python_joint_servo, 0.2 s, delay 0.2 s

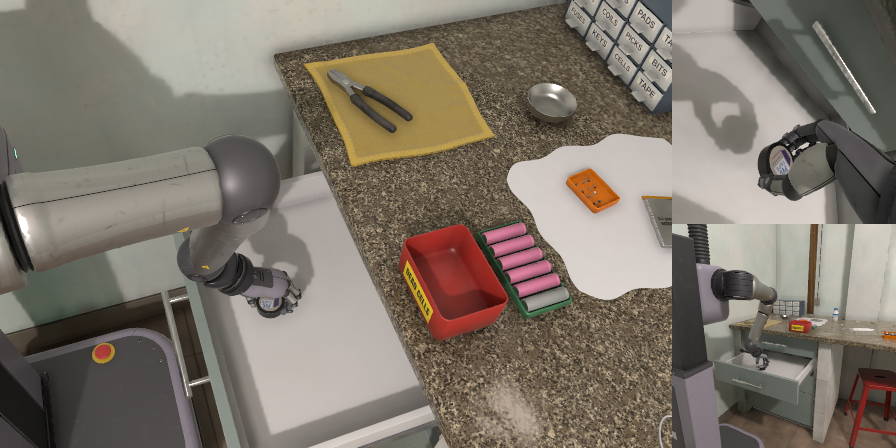R joints 85 -6 20 97 31 56 -20, 400 -23 587, 0 0 -100, 99 -17 0, 41, tips 14 13 104, 18 66 105, 3 67 105, -10 60 102. Torso joints 713. Camera 269 -526 1524, 25 54 -81, 94 -34 7
arm.servo_j([1.489, -0.112, 0.351, 1.699, 0.532, 0.986, -0.342])
arm.gripper.move(0.041)
arm.move_thumb(0.014, 0.013, 0.104)
arm.move_index(0.018, 0.066, 0.105)
arm.move_middle(0.003, 0.067, 0.105)
arm.move_ring(-0.010, 0.060, 0.102)
torso.move(0.713)

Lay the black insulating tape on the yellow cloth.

arm.servo_j([1.513, -0.108, 0.357, 1.725, 0.539, 0.989, -0.344])
arm.gripper.move(0.026)
arm.move_thumb(0.015, 0.041, 0.097)
arm.move_index(0.017, 0.049, 0.102)
arm.move_middle(0.004, 0.055, 0.103)
arm.move_ring(-0.010, 0.057, 0.102)
